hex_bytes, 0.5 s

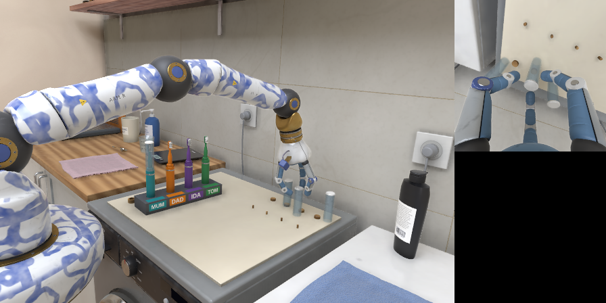R 216 350 914, 24 97 8, -54 7 84, 41, tips 0 -28 146, 25 14 147, -24 14 147. Base. Camera 441, 1 26 97, 100 -3 0

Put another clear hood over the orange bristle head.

812806853800800800C188008407FF7CE7D97FF83D7DC806800800800
